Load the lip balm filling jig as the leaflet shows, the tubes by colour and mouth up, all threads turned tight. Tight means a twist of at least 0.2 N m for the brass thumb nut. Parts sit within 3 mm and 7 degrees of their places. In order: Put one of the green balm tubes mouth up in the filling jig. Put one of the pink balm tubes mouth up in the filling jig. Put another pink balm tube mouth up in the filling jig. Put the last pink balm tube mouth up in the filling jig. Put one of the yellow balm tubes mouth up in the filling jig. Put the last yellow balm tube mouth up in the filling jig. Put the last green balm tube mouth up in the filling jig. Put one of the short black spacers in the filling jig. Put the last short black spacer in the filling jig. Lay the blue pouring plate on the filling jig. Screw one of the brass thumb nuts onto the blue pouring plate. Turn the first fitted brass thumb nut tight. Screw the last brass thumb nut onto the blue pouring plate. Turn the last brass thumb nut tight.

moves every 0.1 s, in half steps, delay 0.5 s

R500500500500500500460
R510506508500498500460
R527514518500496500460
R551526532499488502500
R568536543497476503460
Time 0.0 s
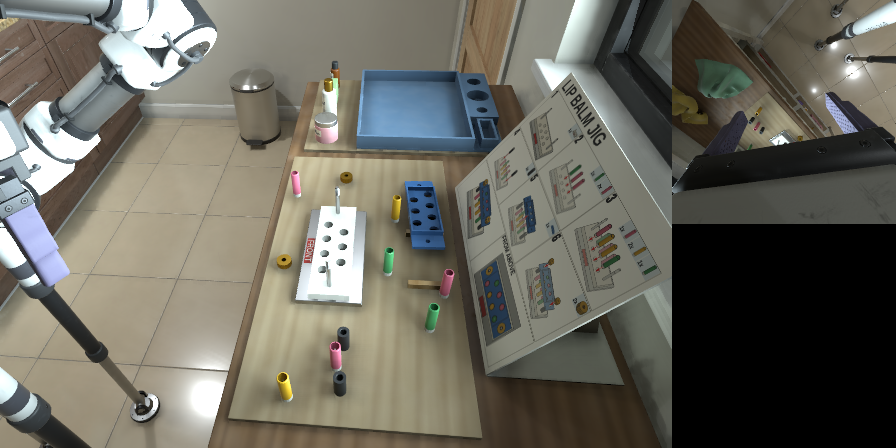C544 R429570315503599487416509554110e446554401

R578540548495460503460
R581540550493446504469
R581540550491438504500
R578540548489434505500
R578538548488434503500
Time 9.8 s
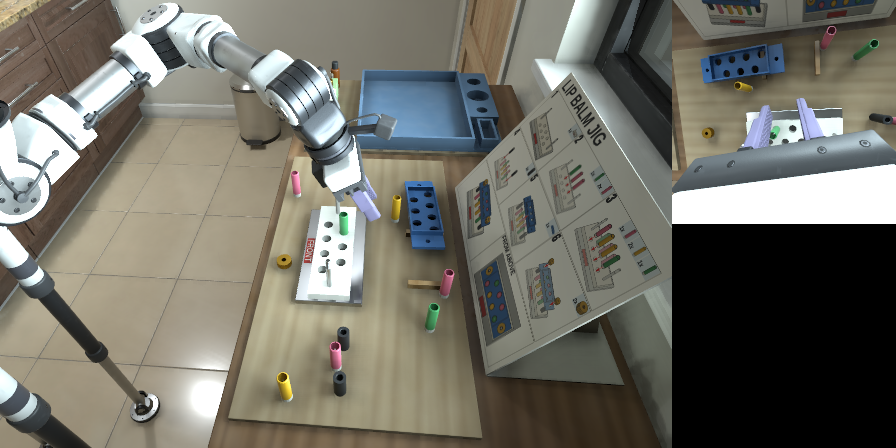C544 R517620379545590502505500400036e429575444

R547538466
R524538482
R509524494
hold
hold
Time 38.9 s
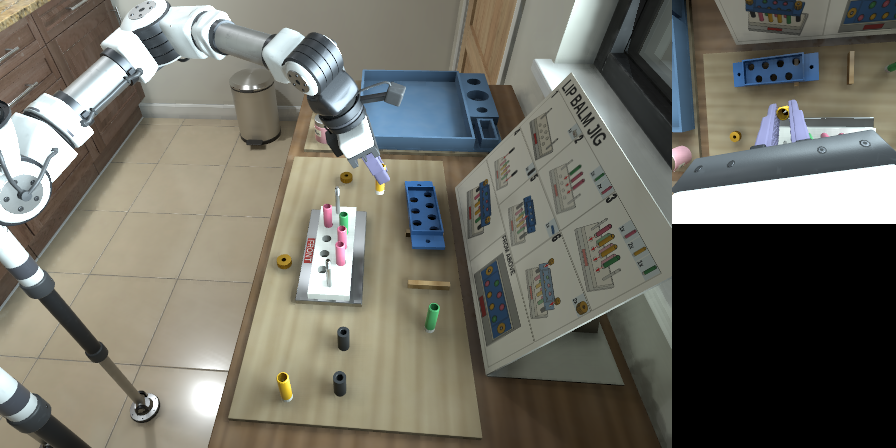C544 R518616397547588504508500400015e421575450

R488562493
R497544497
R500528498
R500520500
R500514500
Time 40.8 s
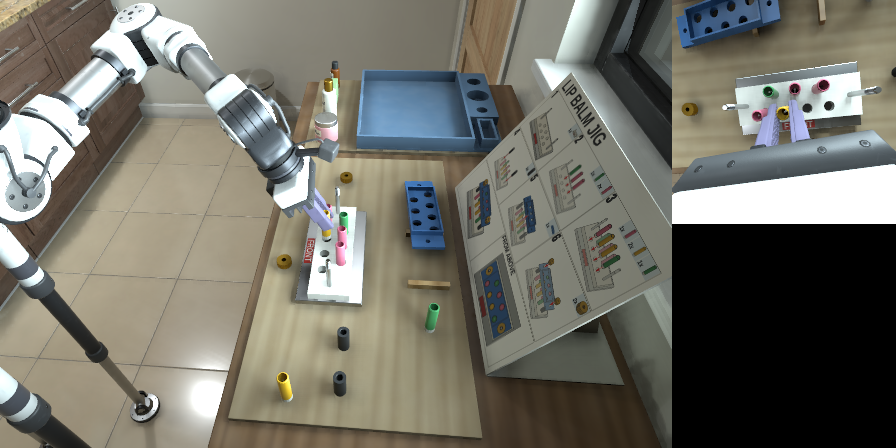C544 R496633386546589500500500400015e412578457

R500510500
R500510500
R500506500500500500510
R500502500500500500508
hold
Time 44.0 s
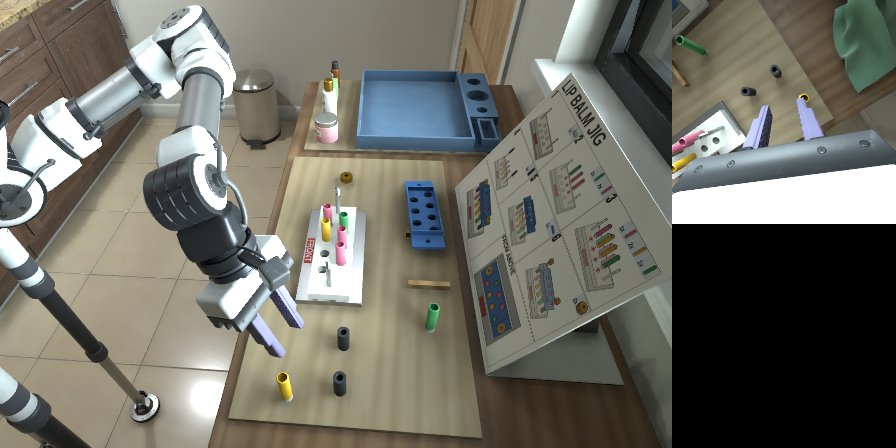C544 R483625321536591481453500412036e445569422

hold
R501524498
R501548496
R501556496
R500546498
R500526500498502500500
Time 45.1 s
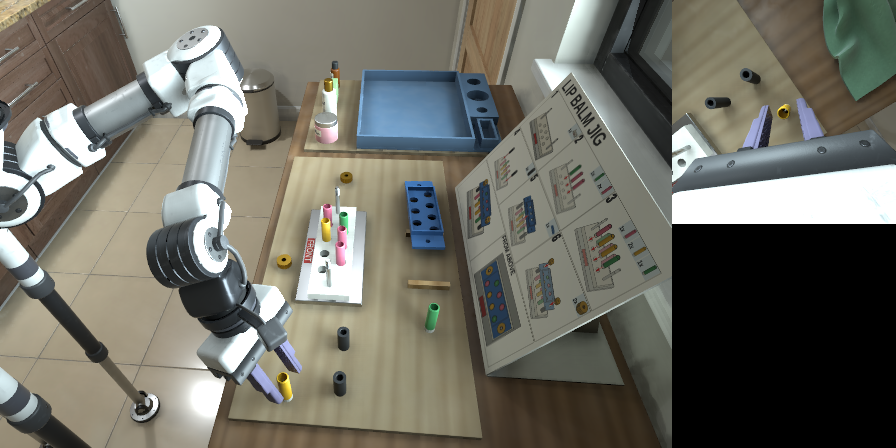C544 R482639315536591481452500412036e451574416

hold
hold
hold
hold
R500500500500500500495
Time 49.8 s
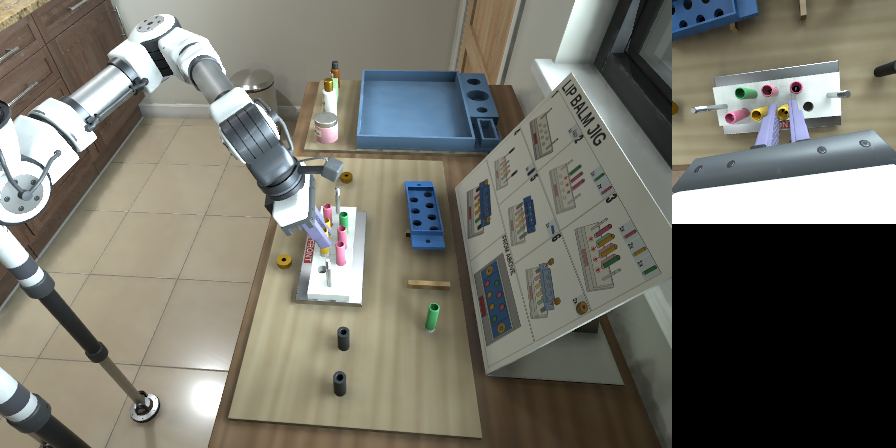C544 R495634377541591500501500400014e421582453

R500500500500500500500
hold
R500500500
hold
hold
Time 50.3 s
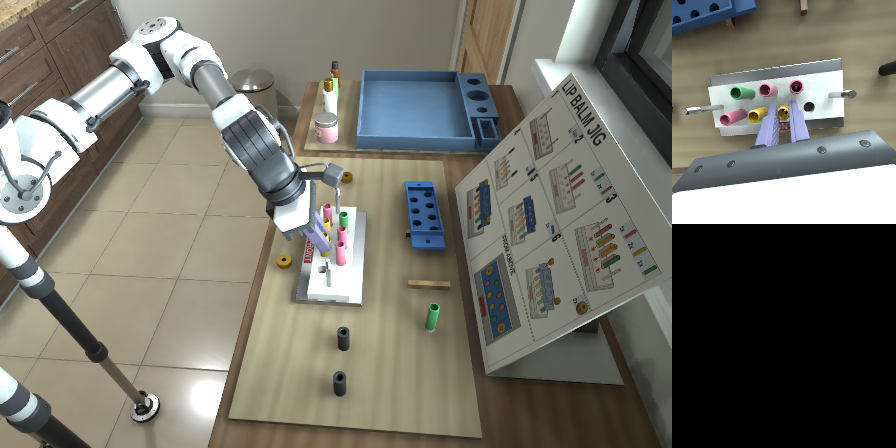C544 R495637377541591501501500400014e421583453

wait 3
R500482500
R500464500500500500513
R500448500
R505442497
R526448479500502500500e525482477
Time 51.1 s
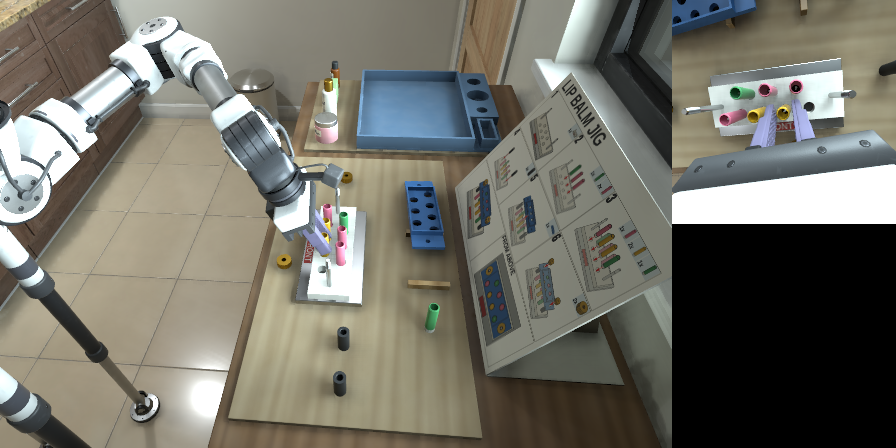C544 R495637377541591501501500400023e421583453

R551462458500504500500
R570480441500508498500
R577494435501512496500
R578500433500514494500
R580502433500516494500
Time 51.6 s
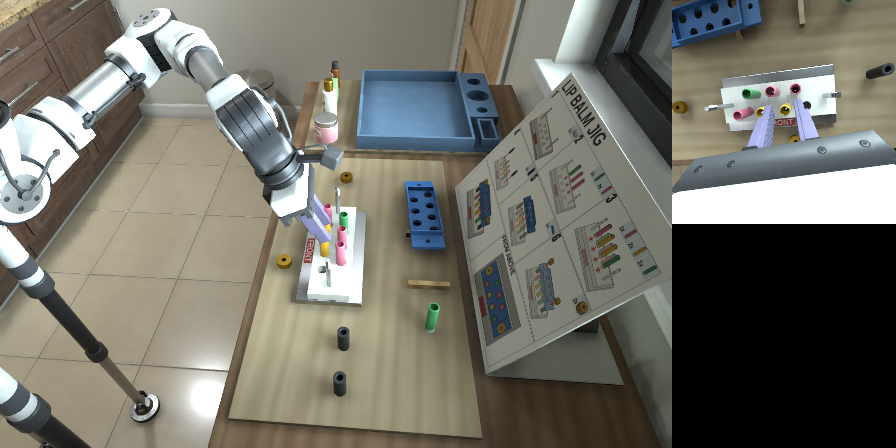C544 R495627377541591501501500400035e421578452

R582504432499516494500
R580508434499516494500
R575516438499514496500
R568522444499510496500
R549528457
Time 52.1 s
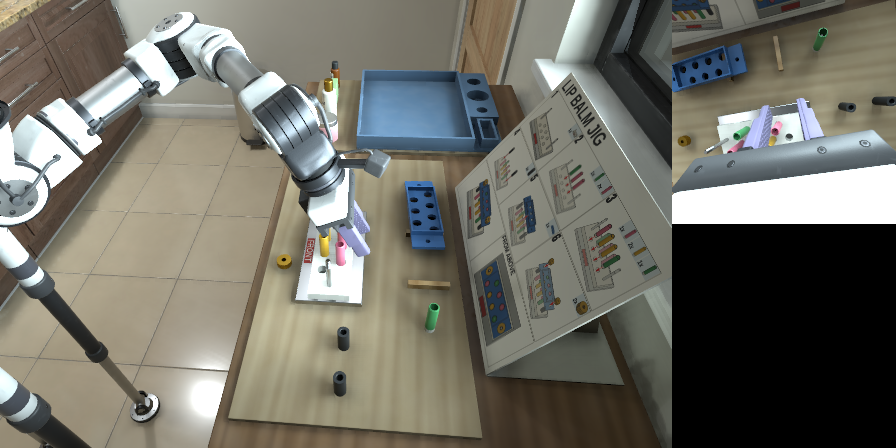C544 R512622362543590497493500400036e436577438

R529532476
R512522491
hold
hold
hold
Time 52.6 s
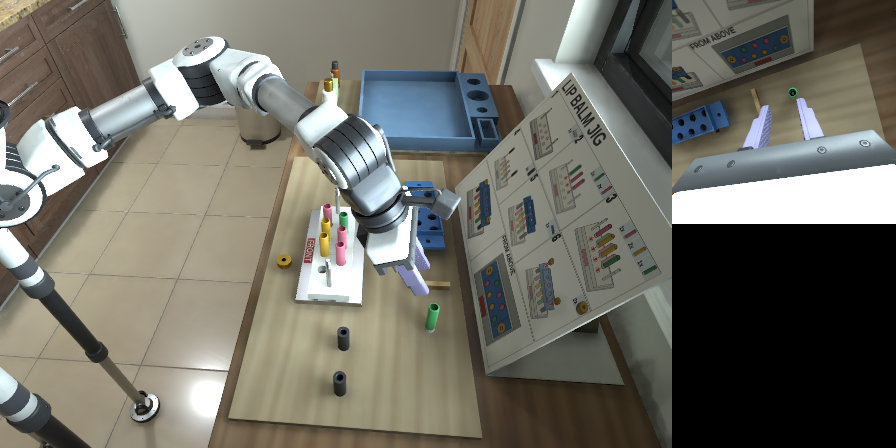C544 R532624345545589491481500402036e450581421

hold
R502524500
R503548497
R501556498
R500546498
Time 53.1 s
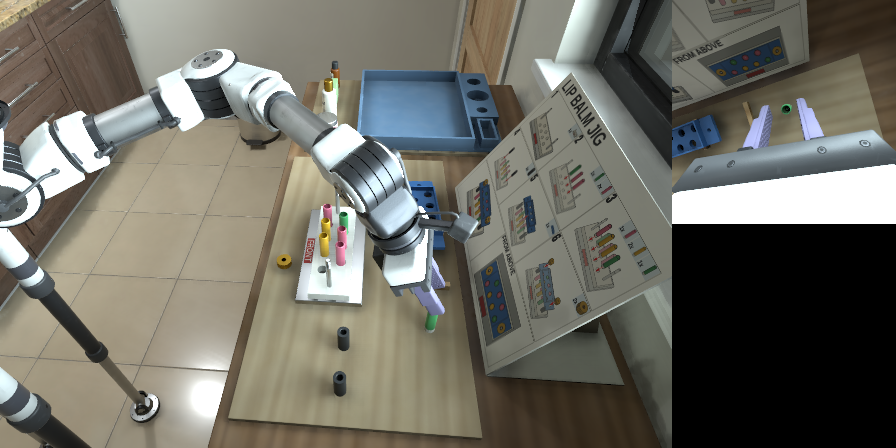C544 R535629342545589491480500402036e452584418

R500526500
hold
hold
R500498500502502500475
hold
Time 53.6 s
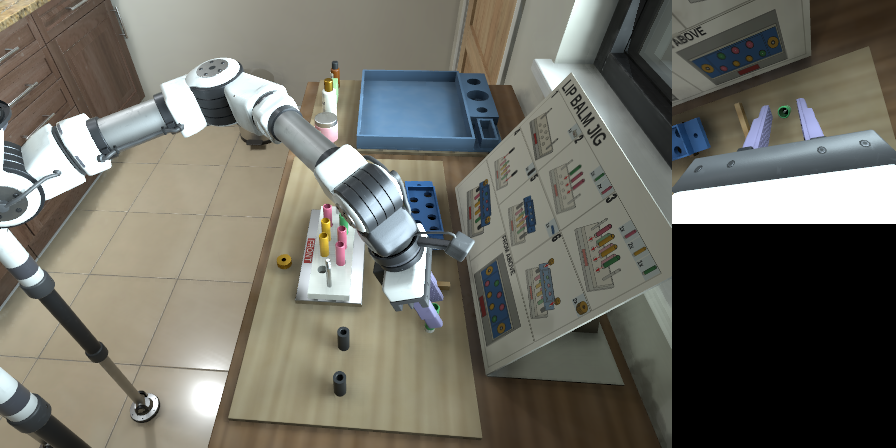C544 R536638342545589491480500402036e453587418

R500500500500500500500
hold
hold
hold
hold
hold
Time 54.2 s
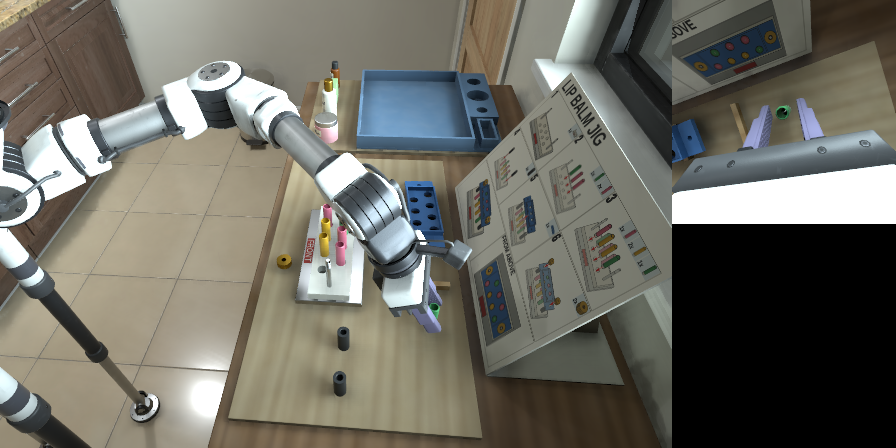C544 R536640341546589491479500402036e453589418

R500500500500500500494
R500500500500500500504
hold
hold
hold
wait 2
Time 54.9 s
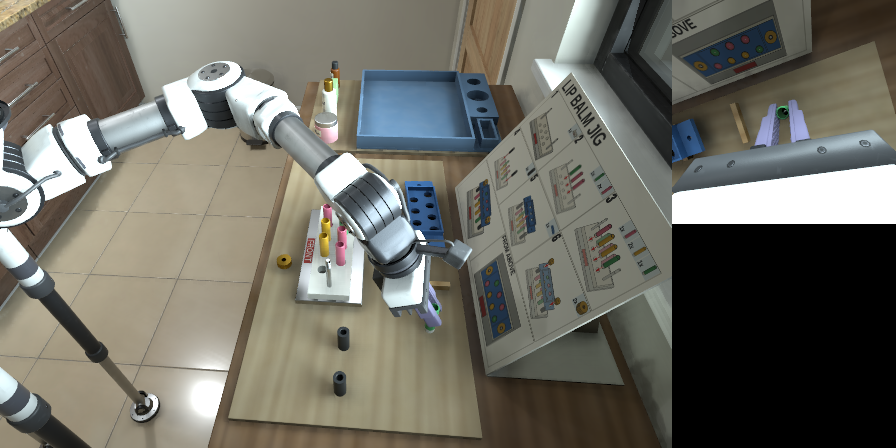C544 R536640341546589491480500402015e453589418

R500482500
R499458502
R493432506500498500500
R484418510500496500500
R468414520500494500500
R452420531500492500500
R434438541500492502500
R421458547500492502500
R414478550500492500500e446486565
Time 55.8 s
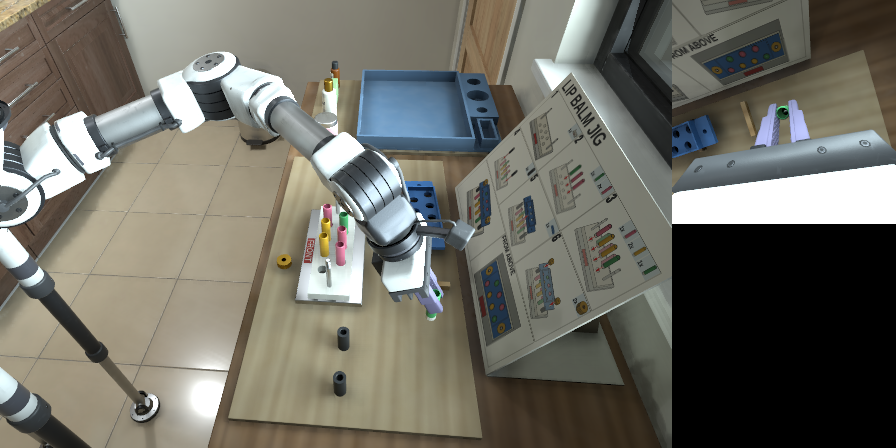C544 R535629342546588491481500402015e452585418

R410492553500492500500
R411504555500492502500
R412514553500492502500
R421532547
R433550537
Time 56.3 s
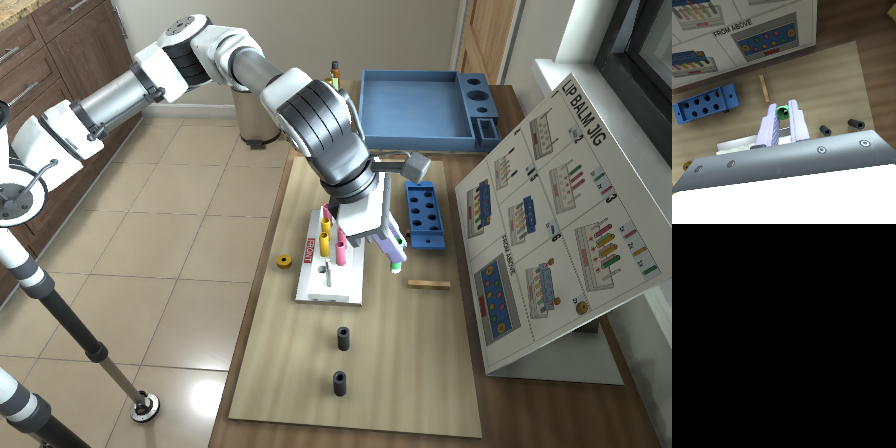C544 R519613352547588494487500401015e443574428

R460560522499498502500
R485560508
R498548500
R500534498
R500522498
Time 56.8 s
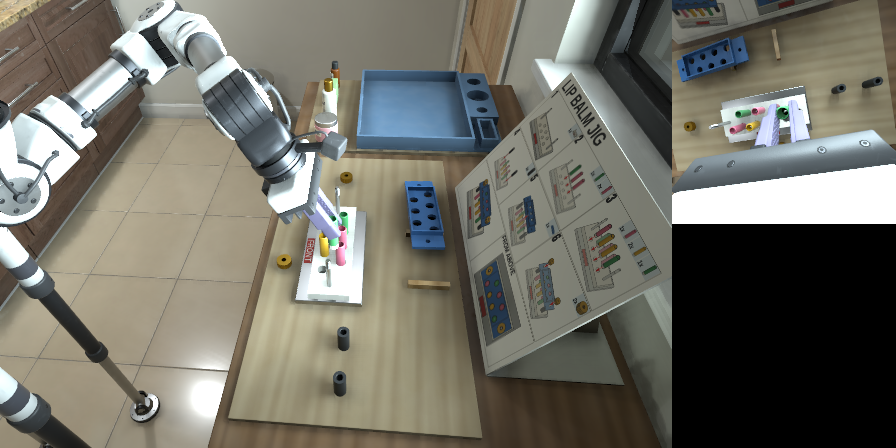C544 R498617365547588497493500400015e427574445

R500516500
R500512500
R498508500
hold
hold
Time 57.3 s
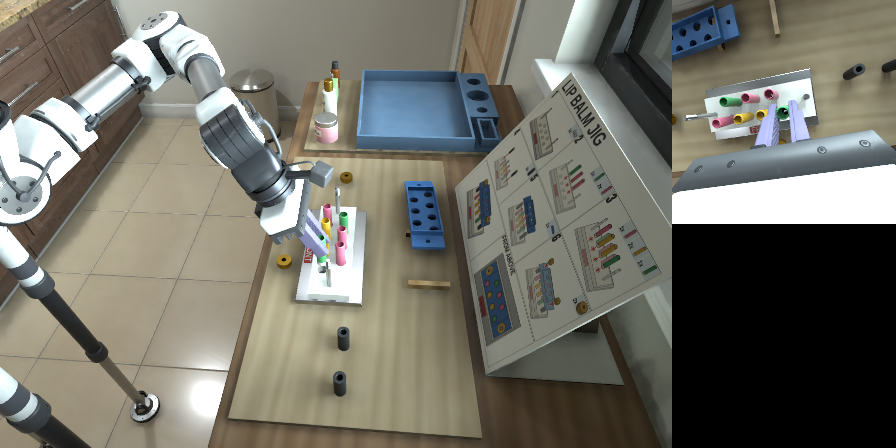C544 R494629367546589497494500400015e424579449

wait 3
R500502502
R500506502
R500510502502500500500
R500512502
R500510502
R500510500
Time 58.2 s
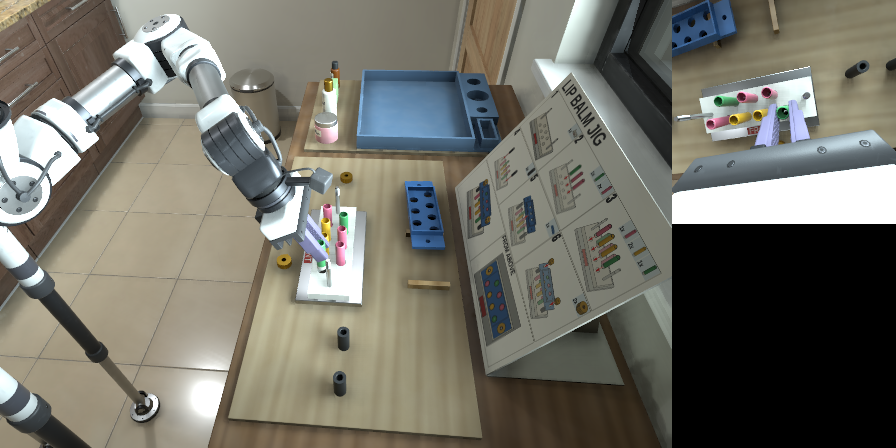C544 R494631367546589497494500400015e425581450

R500510500
R500510500
R500508500
R500508500
R500508500500500500510
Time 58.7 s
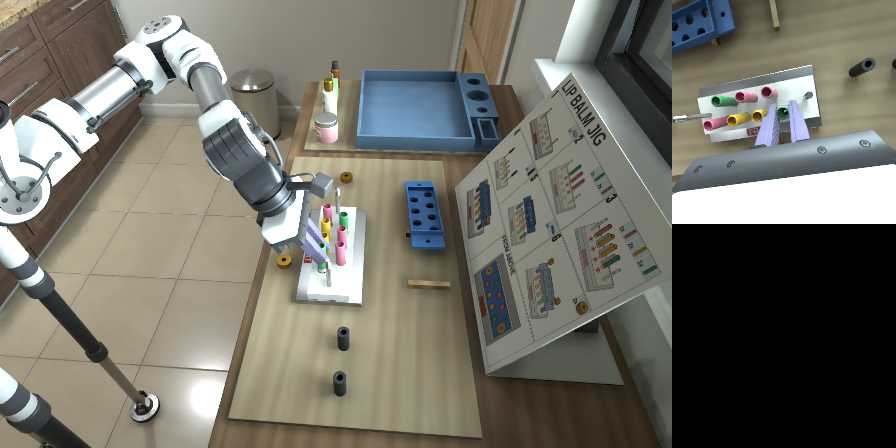C544 R494634368547588498494501400015e425581450

R500506500500500500508
hold
hold
hold
hold
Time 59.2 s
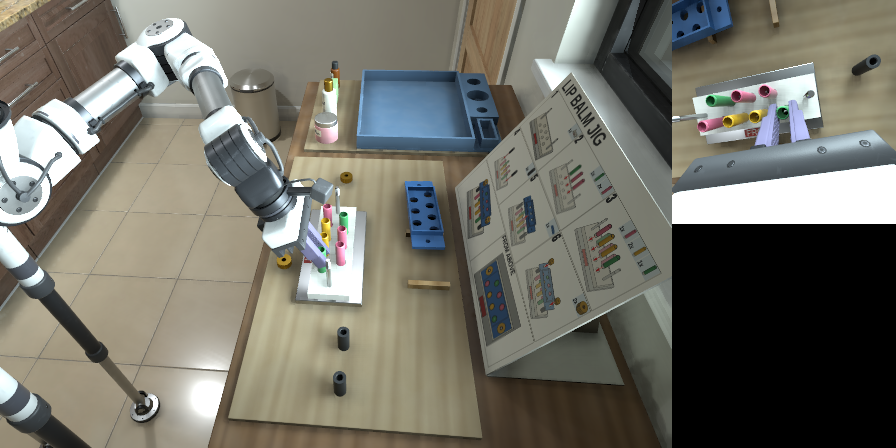C544 R494636368547588498494501400015e425582450

hold
hold
R500482500
R500464500500500500515
R500446500
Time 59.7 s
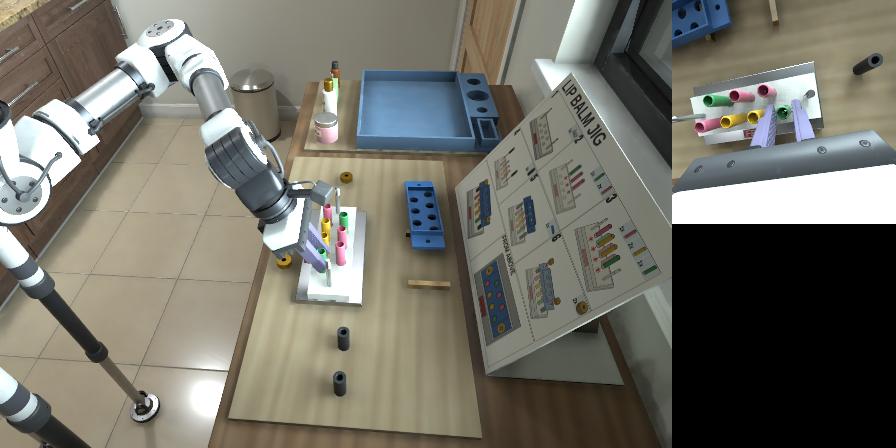C544 R494637368547588498494501400023e425583450

R502436500
R504420491500502500500
R506412476500504502500
R514426449500510502500
R520450425500514502500
R524478407499516504500
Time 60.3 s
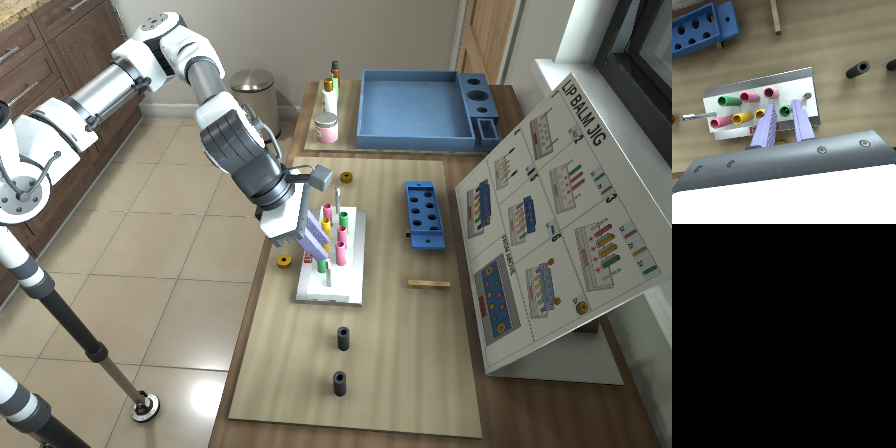C544 R494629368547588498494501400023e424580449

R525502403499516504500
R521534412500516502500
R517560428500516502500
R512580450500516502500e539546474
R507586469499512502500
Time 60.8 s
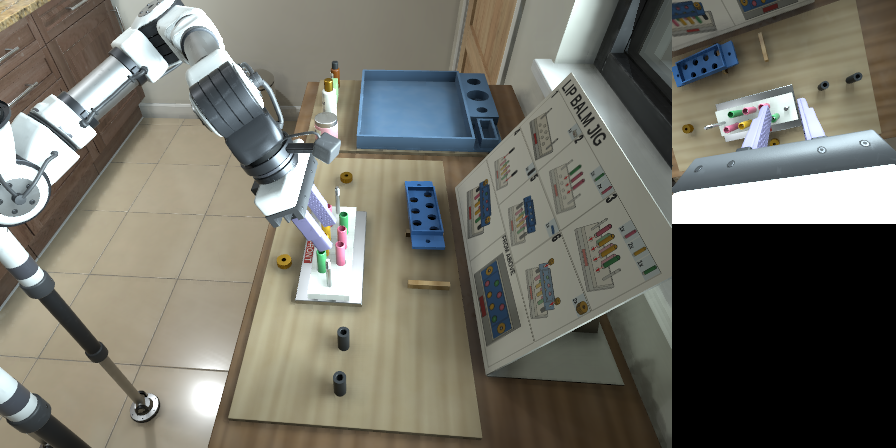C544 R497611355545589494486501401038e430571442

R503574487
R499552494
R498526499
hold
hold
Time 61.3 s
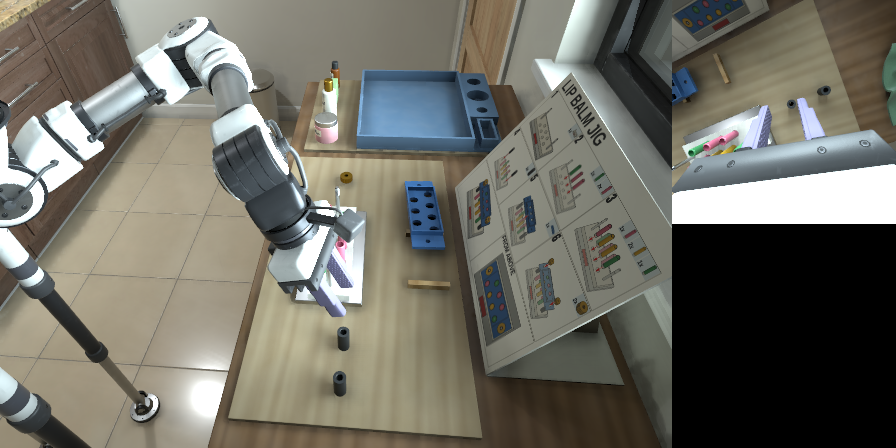C544 R502624337541591489472500404038e444575428

hold
R500500500
hold
hold
R502524500
R503548497
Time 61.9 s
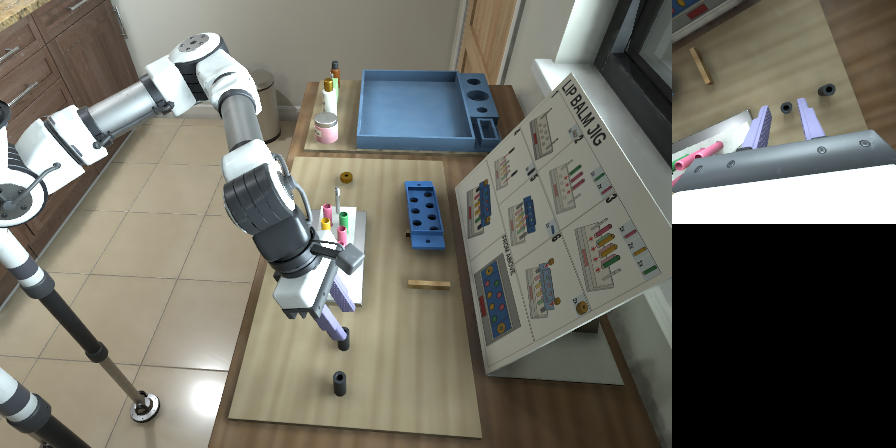C544 R502633335540591488471500404038e446581428

R503554497500502500500
R501544498
R500526500
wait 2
R500500500500500500475
hold
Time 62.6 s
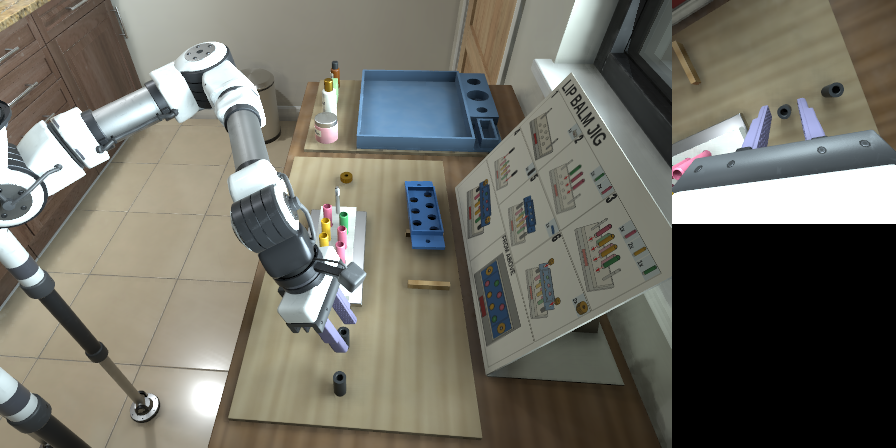C544 R503642335540591487470500405038e447584427

hold
hold
hold
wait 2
R500500502500500500494
hold
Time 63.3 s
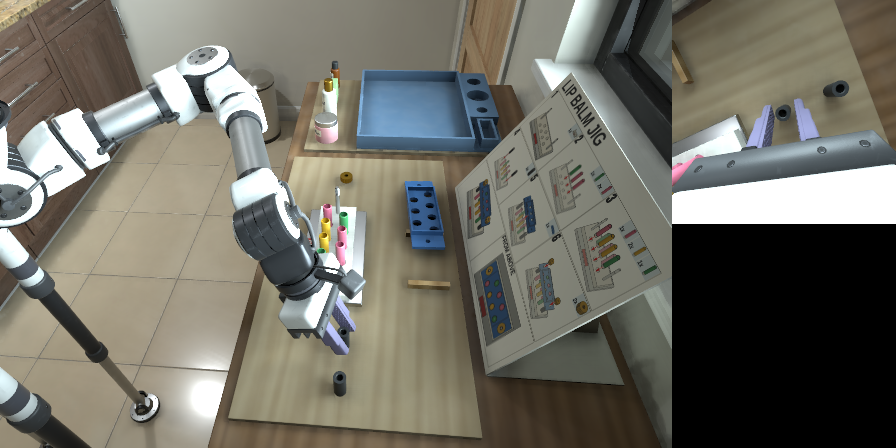C544 R502644335540591487470500405022e447586427

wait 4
R500486500
R500470500
R500452502500498500500
R500440508500496500500
R500424525500488500500
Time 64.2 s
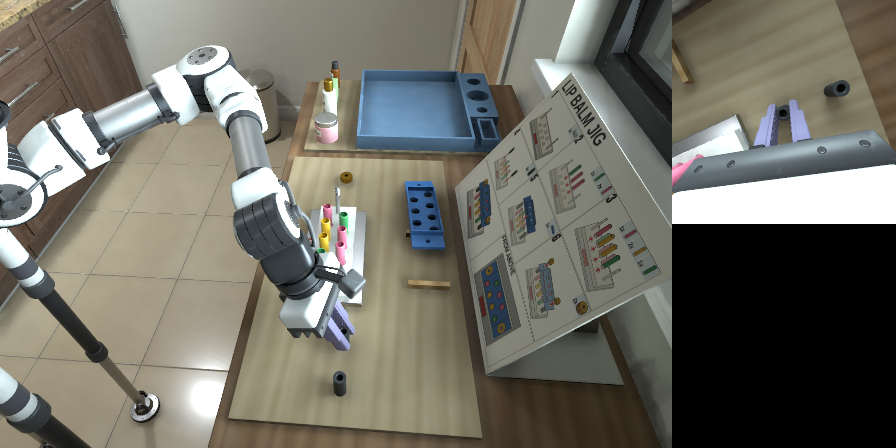C544 R503644335540591487470500405016e447586427

R500416541500478500500
R499424562500470500500
R500440581502466500500
R499456593502464500500
R496470600500462502500
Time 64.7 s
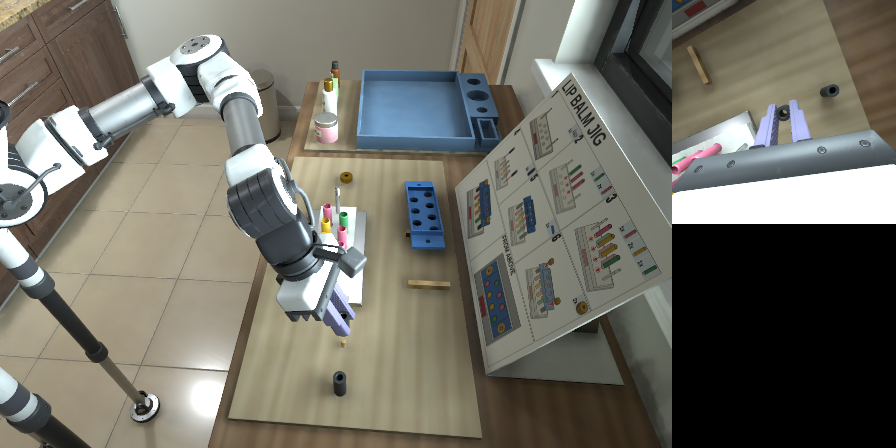C544 R503633336541591488472500404016e446582428

R497484604500462502500
R497492604500464500500
R495498604500464500500
R496500606500464500500
R496502606500466500500
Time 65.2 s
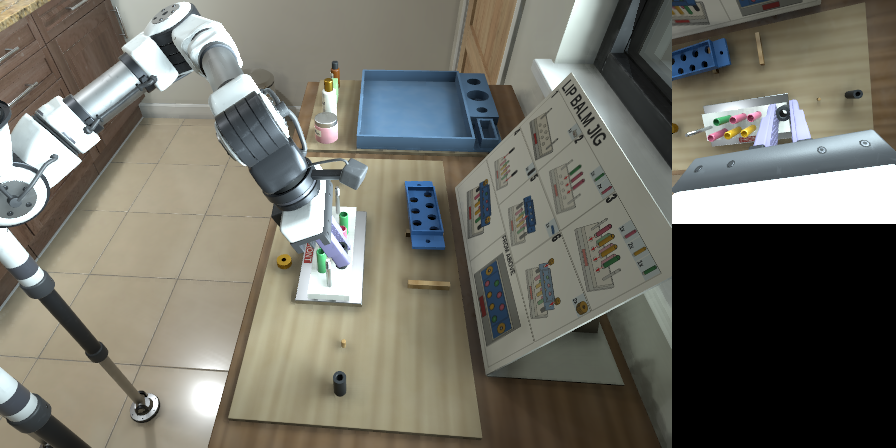C544 R502617356543590500501500400016e437571435

R497502602502470500500e456506532
R497504587502478501500
R497508569
R497512546500496500500
R499514529
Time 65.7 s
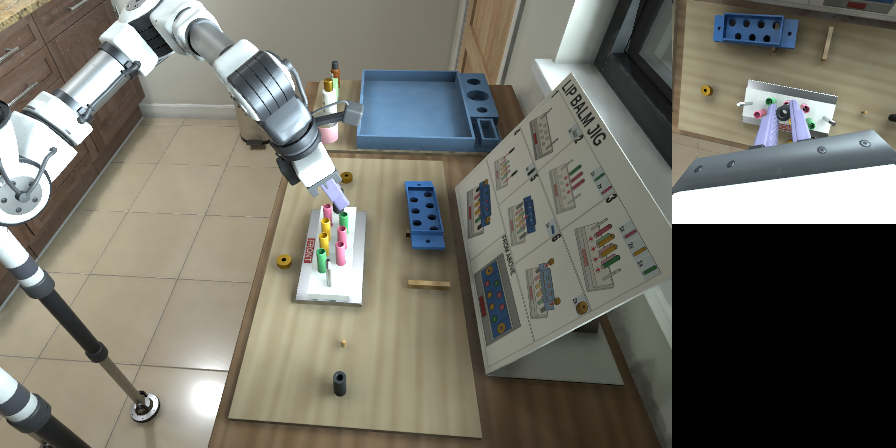C544 R502615383540591513533499406016e424569446

R499516513
R501514504
R500512500
R500508500
hold
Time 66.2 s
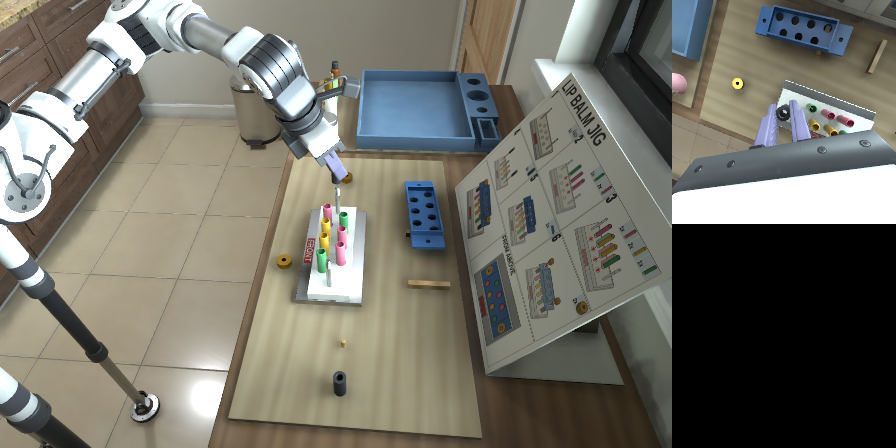C544 R501617402538591519546500411016e414571453

hold
hold
hold
hold
R502504500
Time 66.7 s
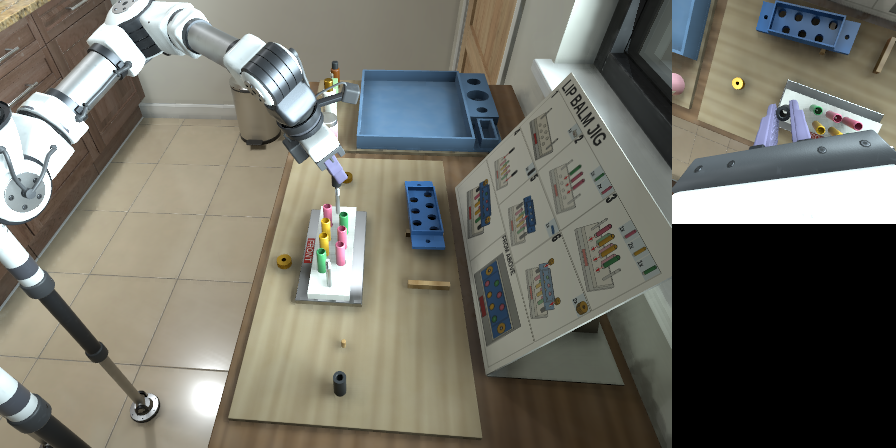C544 R501620403538591519546500411016e413573454

R502508500
R500512500
R500514500
R500520500
R500528498
R500538498
R500542500
R500542500
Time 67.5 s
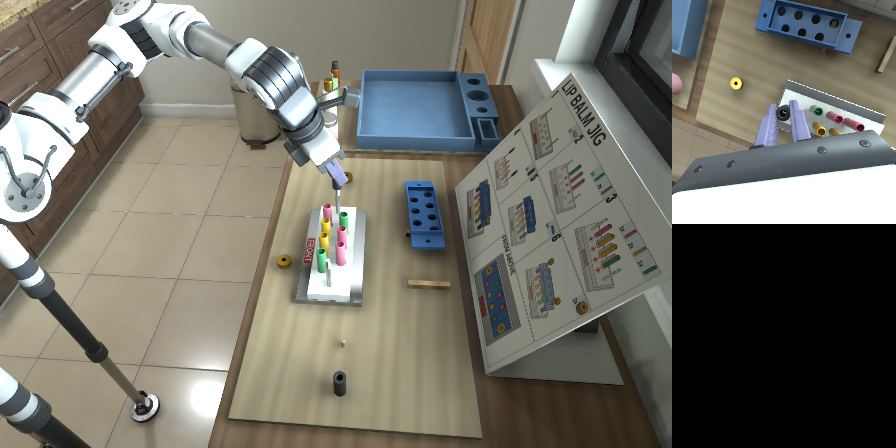C544 R501622403538591519546500411016e413574454

R500538500
R500532498
R500522498
R500514498
R500510500500500500510
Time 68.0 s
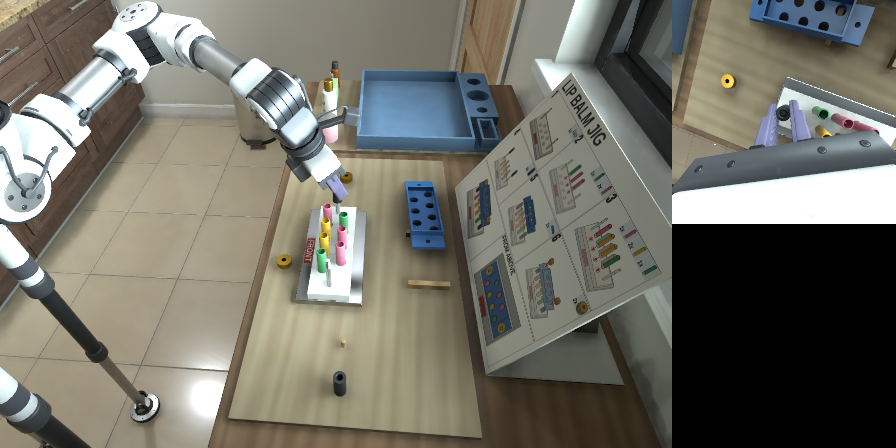C544 R501631403538591519546500411016e414577455

R500506500500500500508
hold
hold
hold
hold
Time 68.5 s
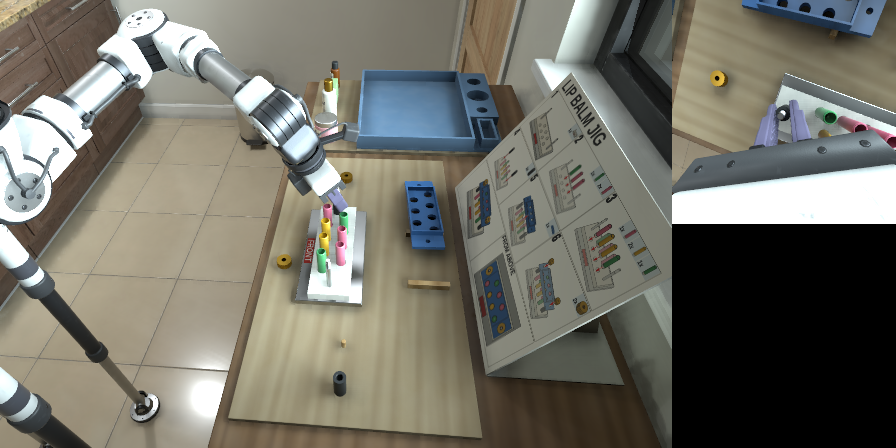C544 R501637403538591519546500411016e415580456

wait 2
R500482500
R500460500500500500513
R500438500
R500426500
R501410496500502500500
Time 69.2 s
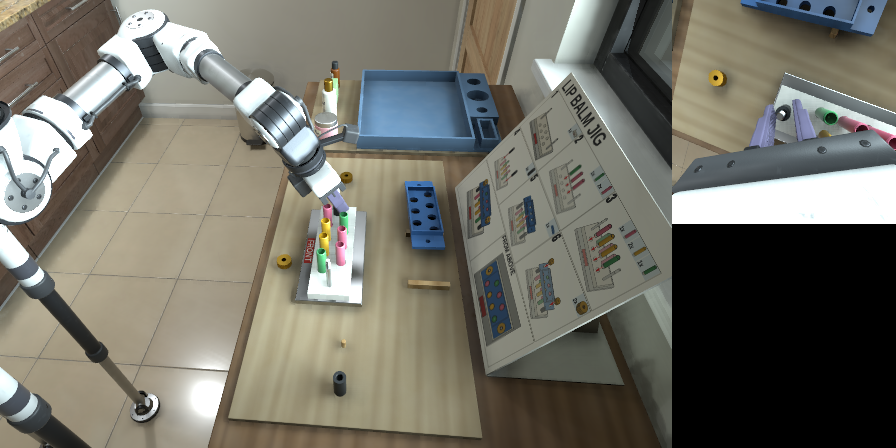C544 R501638403538591519546500411024e415581456

R502400485500504500500
R500402461500510500500e517466477
R502416435500518500500e538496478
R503436413500528500500e549504473
R502456401500534500500e549496465
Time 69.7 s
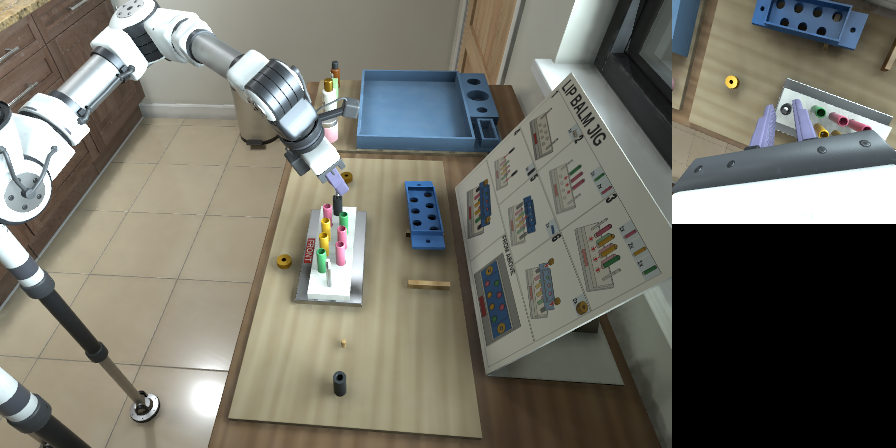C544 R501624403538591519546500411028e414575455

R501468390500536500500
R502478386500536500500
R502488386500536498500
R500496386500536498500
R500502385500536500500
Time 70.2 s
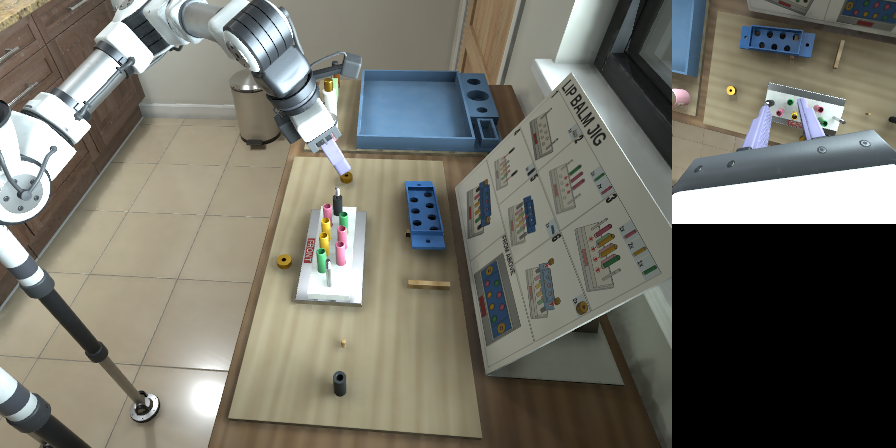C544 R501602387540591512530500405037e420570449

R500506385500536500500
R500514386500536500500
R499522389498534499500e551518442
R498534393498532499500e550526444
R498548400500530500500
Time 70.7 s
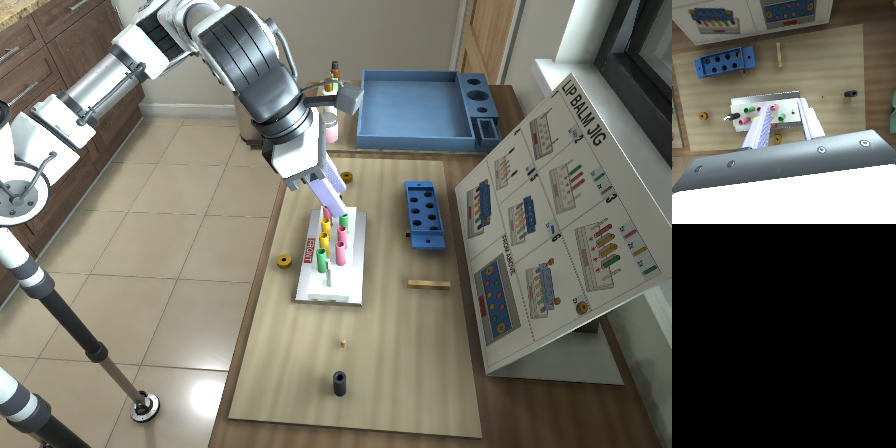C544 R501598358543590499498500400037e432567437

R498570418500524500500
R499588440498514499500
R500598469498506499500
R499598488
R498582499
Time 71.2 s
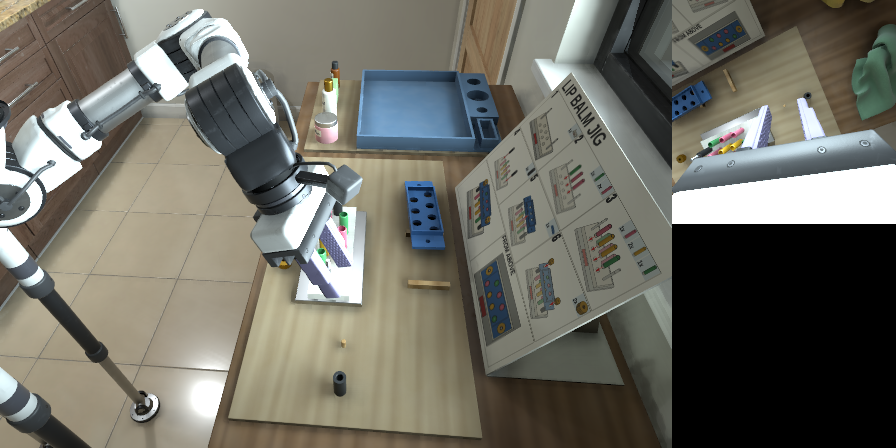C544 R500604328540590486467500405037e446570422

R498558500
R499530502
hold
hold
hold
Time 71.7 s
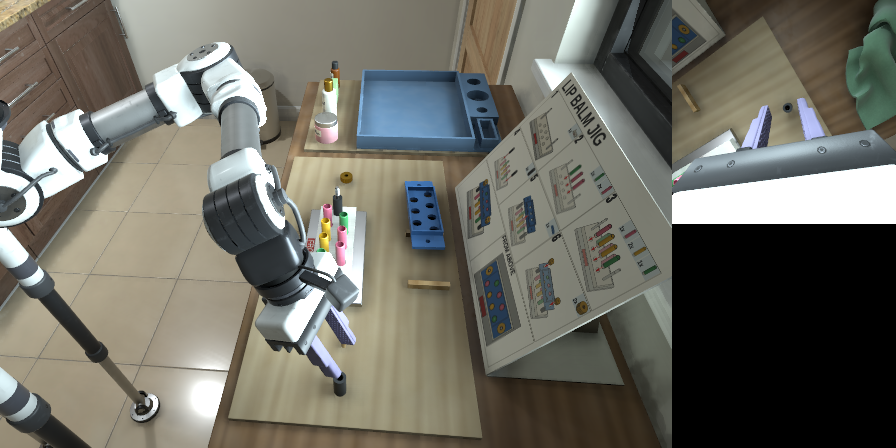C544 R500627318539590482459500409037e453580415

hold
R501526498
R503550497
R503556497
R502546500
R498526500
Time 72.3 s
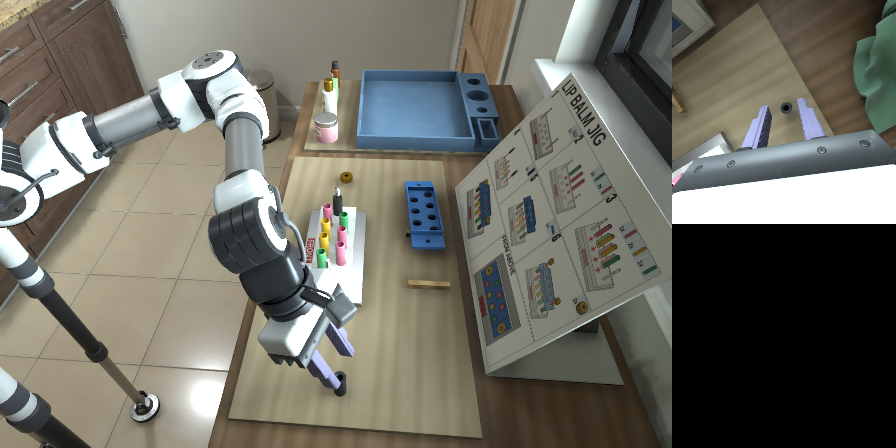C544 R500633318540590482459500409037e453583416

R498510500
hold
R500500500500500500475
hold
hold
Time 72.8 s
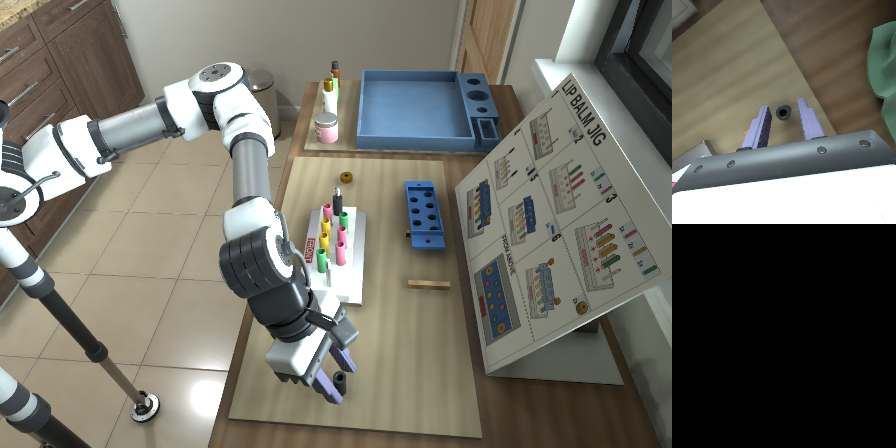C544 R501644317539590482459500409037e454588416

hold
hold
hold
hold
R500500500500500500495
hold
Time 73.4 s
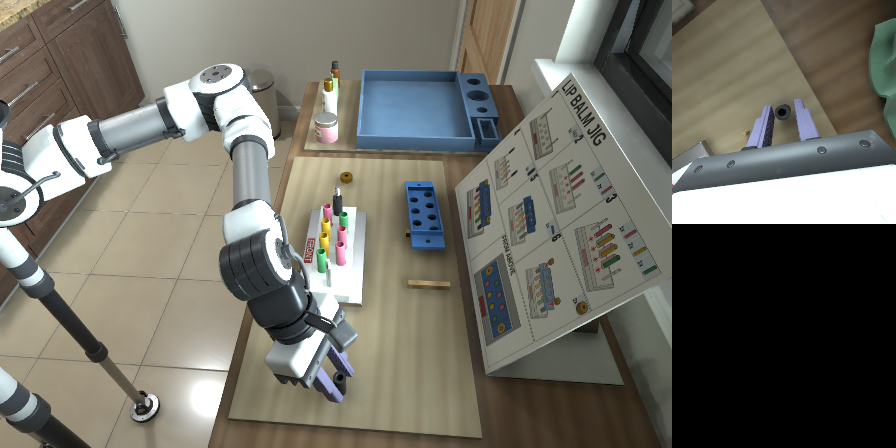C544 R500644317540590482459500409022e454589416

hold
R502486501
R502470501
R500454502
R499442504500502502500
R500424515500506500500
R497412528500510500500
R493416547500514500500
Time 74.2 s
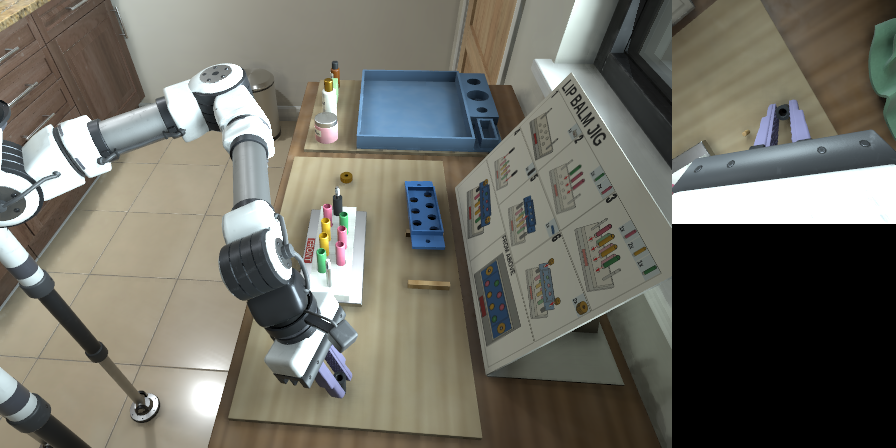C544 R501643317539590482459500409016e454588416

R492430568500516500500e463490557
R493454586500516500500e454510573
R491476595500516500500
R490492599500516500500
R489500596500514500500
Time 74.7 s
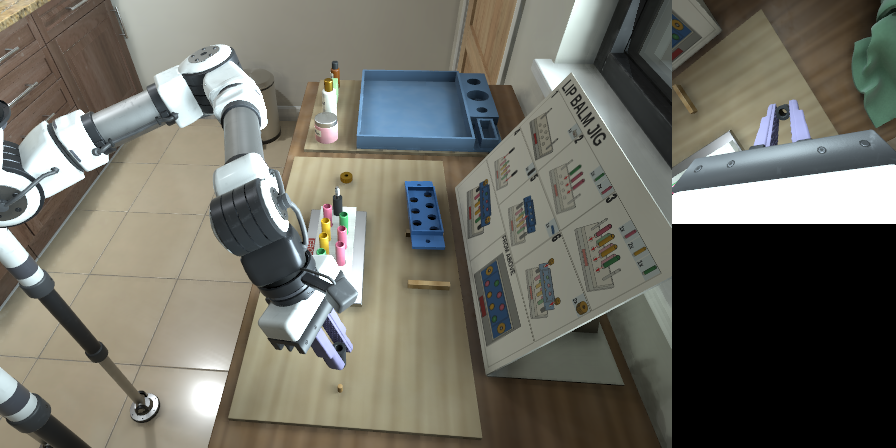C544 R500626321539590480455500410016e451581419

R492506582500508502500
R493510564500504502500
R496512542
R497514528
R499516513
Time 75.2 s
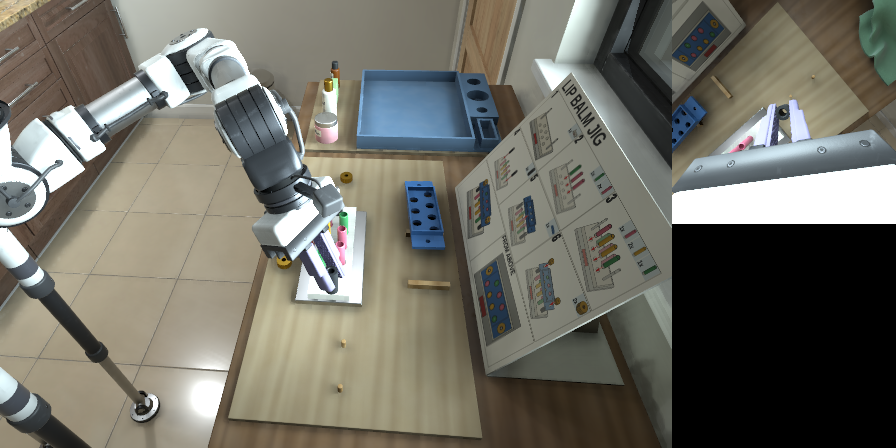C544 R498615343536590475443500418016e439582437

R501514504
R500512500
R500508500
R500504500
hold
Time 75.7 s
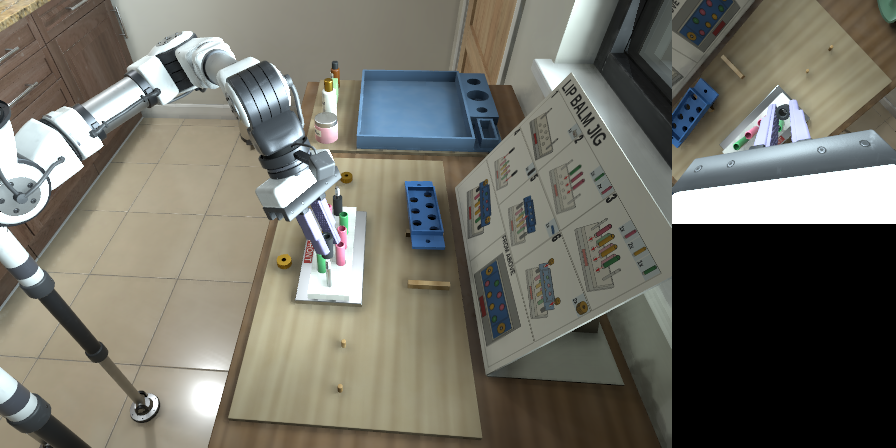C544 R497618358534590473439499421016e429587448

hold
hold
hold
R500504500
R499508502
